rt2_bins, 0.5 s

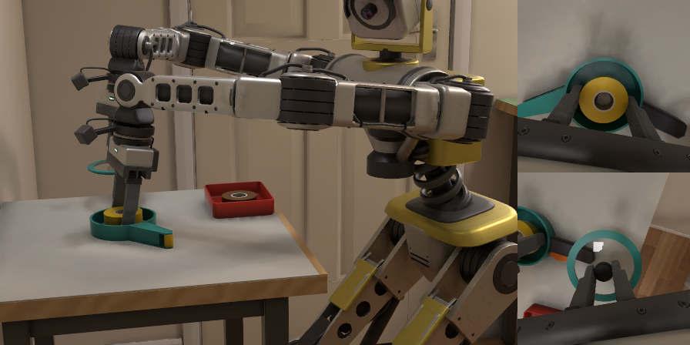R 527 -160 89, 17 4 -98, 23 -97 0, 24. L 569 -1 30, 17 -1 -99, -6 -100 0, 63. Base. Camera 955 1322 445, -42 -87 -25, -90 44 -2

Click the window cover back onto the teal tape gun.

0 128 128 128 128 128 128 254 128 128 121 128 128 128 120 128 128 128
